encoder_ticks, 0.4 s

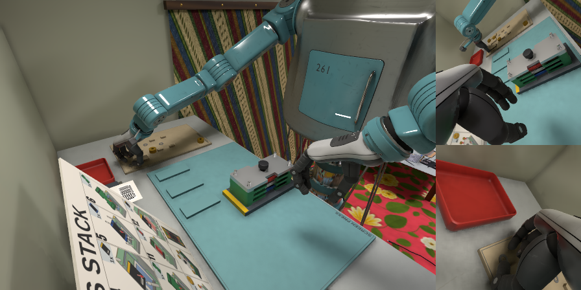R joints 59 16 -46 46 6 -79 84, 639 -321 13, 0 0 -100, 50 -87 0, 11, tips 17 28 106, 18 66 107, 6 43 74. L joints 35 43 -27 120 73 -83 -23, 414 171 151, 0 0 -100, -34 94 0, 33, tips 15 -23 125, 24 -71 126, 7 -71 125. Torso joints 321. Base. Camera 752 322 443, -49 -70 -52, -82 57 0
2717,2230,1530,2577,2121,1152,2999,11,17,28,106,18,66,107,6,43,74,2451,2535,1745,3411,2874,1099,1789,33,15,-23,125,24,-71,126,7,-71,125,321,0,0,2048

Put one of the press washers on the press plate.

2715,2220,1528,2548,2115,1175,3004,12,17,27,106,18,66,107,6,44,74,2451,2535,1745,3411,2874,1099,1788,33,15,-23,125,24,-72,126,7,-71,125,321,0,0,2048
